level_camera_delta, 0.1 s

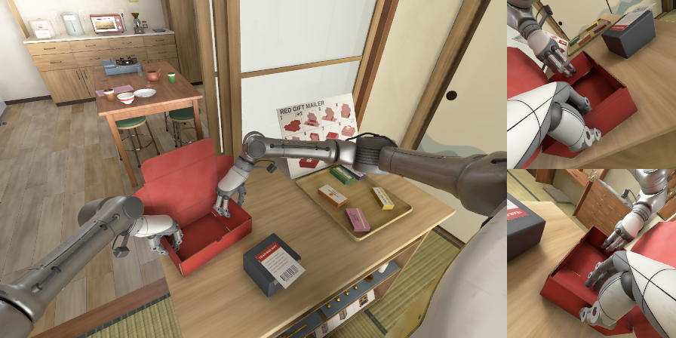R -61 603 573, 1 100 1, -76 1 -65, 38, tips 14 25 134, 26 77 136, 7 81 136, -11 43 71. L -241 628 430, 0 100 0, -79 0 -61, 4, tips 17 -40 134, 25 -61 135, 6 -60 133, -11 -47 59. Base. Camera 667, 1 60 80, 100 -1 0

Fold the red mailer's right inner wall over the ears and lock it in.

R502504501502500496484t500506499i499497499m500496499r500500499 L500502500500500500497t499477491i498509497m499510495r500500501 B500500500
